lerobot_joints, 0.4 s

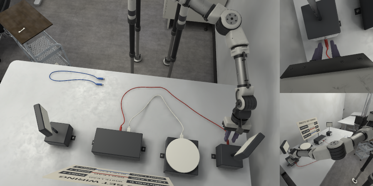R joints -70 83 111 57 -104 -41 18, 823 429 67, 48 0 -88, 0 -100 0, 26. Torso joints 688. Base. Camera 1147 14 1089, -45 -5 -89, -13 99 1
{"j1.pos": -69.6, "j2.pos": 83.0, "j3.pos": 110.9, "j4.pos": 57.0, "j5.pos": -104.4, "j6.pos": -41.0, "j7.pos": 17.5, "grip.pos": 24, "t1.pos": 687.6, "forward.pos": 0.0, "left.pos": 0.0, "turn_left.pos": 0.0}

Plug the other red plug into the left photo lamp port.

{"j1.pos": -71.2, "j2.pos": 85.0, "j3.pos": 112.5, "j4.pos": 60.0, "j5.pos": -105.7, "j6.pos": -40.4, "j7.pos": 16.7, "grip.pos": 24, "t1.pos": 687.3, "forward.pos": 0.1, "left.pos": 0.1, "turn_left.pos": 0.0}
